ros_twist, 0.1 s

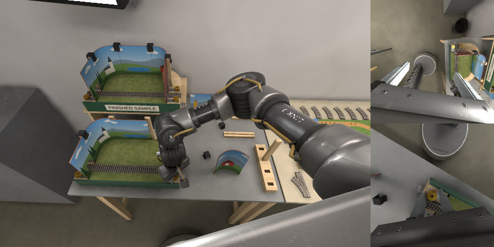R 394 -44 82, 0 0 -100, -45 90 0, 31. L 331 401 498, 0 -1 -100, 82 -57 0, 110. Base. Head -14 52. Camera 123 -18 769, 60 -15 -79, -24 -97 0

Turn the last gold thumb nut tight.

right_twist: {linear: {x: 0.000, y: 0.000, z: 0.000}, angular: {x: 0.01, y: 0.00, z: 2.17}}
right_gripper: {position: 0.031}
left_twist: {linear: {x: 0.000, y: 0.000, z: 0.000}, angular: {x: 0.00, y: 0.00, z: 0.00}}
left_gripper: {position: 0.110}
cmd_vel: {linear: {x: 0.000, y: 0.000}, angular: {z: 0.00}}
head: {pan: 0.00, tilt: 0.00}
